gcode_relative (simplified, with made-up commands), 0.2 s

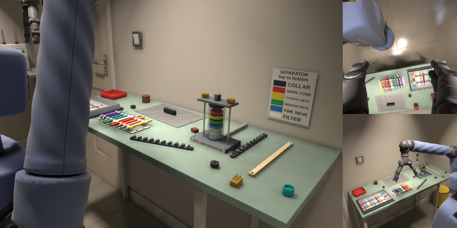R 290 394 1224, -9 -1 -100, 19 98 -3, 152, tips 0 -92 177, 15 90 178, -15 90 178. Base. Camera -18 -690 1267, 64 70 -32, 74 -68 0

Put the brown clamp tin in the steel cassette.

G91 G1 X12.6 Y-1.3 Z-6.6 A-0.6 B2.5 C-6.8 S152.3
